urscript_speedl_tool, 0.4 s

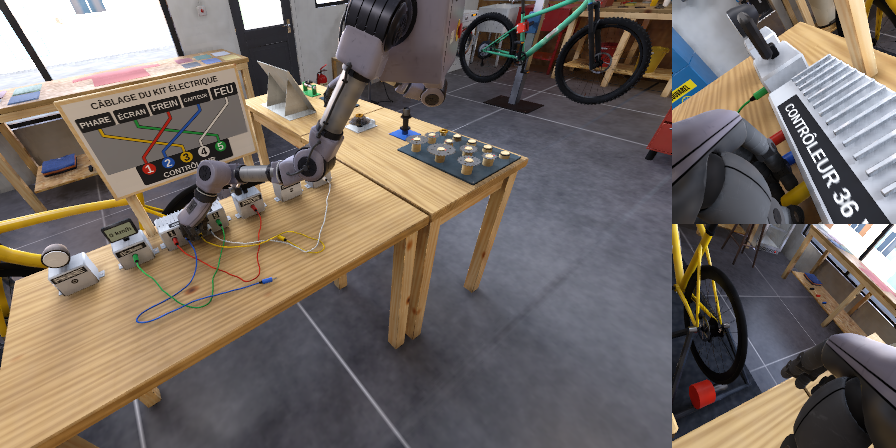R -24 458 1387, -1 100 -2, -91 0 42, 96, tips 15 -12 123, 26 106 124, 5 106 125, -16 106 122, -40 102 103. L -492 629 762, -4 100 8, 81 -1 59, 10, tips 15 -34 124, 22 -61 125, 5 -58 125, -11 -40 66, -27 -38 60. Base. Camera 672, -5 63 77, 100 7 0

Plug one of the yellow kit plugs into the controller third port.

speedl(in_tool([0.000, 0.000, 0.000, 0.00, 0.00, 0.00]), a=5) # right
rq_move(0) # right
set_thumb([0.000, 0.000, 0.000]) # right
set_index([0.000, 0.000, 0.000]) # right
set_middle([0.000, 0.000, 0.000]) # right
set_ring([0.000, 0.000, 0.000]) # right
set_little([0.000, 0.000, 0.000]) # right
speedl(in_tool([0.000, 0.000, 0.000, 0.00, 0.00, 0.00]), a=5) # left
rq_move(255) # left
set_thumb([0.001, -0.017, -0.006]) # left
set_index([-0.001, 0.006, -0.002]) # left
set_middle([0.000, 0.007, -0.005]) # left
set_ring([0.000, 0.000, -0.004]) # left
set_little([0.000, 0.000, -0.004]) # left
set_base([0.000, 0.000, 0.000])
